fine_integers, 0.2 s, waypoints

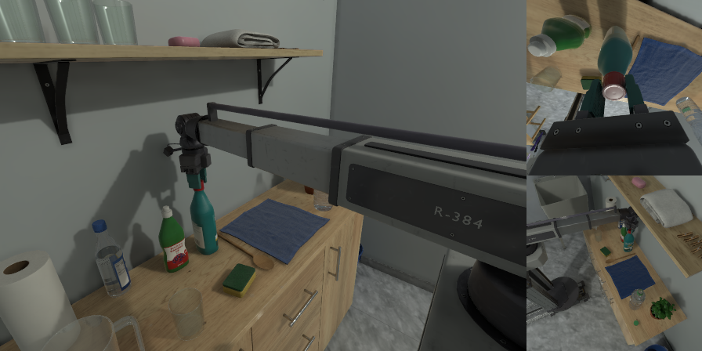R 815 -101 265, 0 0 -100, 46 -89 0, 35. Base. Camera 151 359 608, 59 -70 -39, -77 -63 -4
81525,-10109,26451,-30492,-7441,-58,3453,0,0,0

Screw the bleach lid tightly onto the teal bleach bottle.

81535,-10115,26307,-30669,-6674,-62,49,-2,1,0
